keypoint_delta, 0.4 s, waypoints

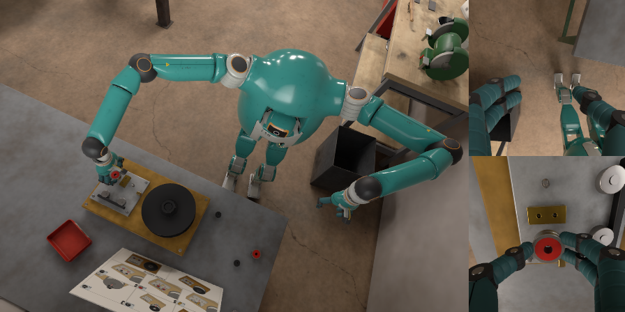R -330 999 372, 0 100 0, -40 1 -92, 30, tips 0 -24 145, 12 23 146, -12 24 147. L 488 888 236, -1 100 -1, -97 0 25, 62, tips 0 40 146, 12 -39 146, -12 -39 147. Base. Camera 1103, 13 89 43, 99 -14 0

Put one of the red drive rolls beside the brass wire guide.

R500506500494501486506500514t500524490i500480493m500480494 L500500500496500501505500499t500500500i500500500m500499500
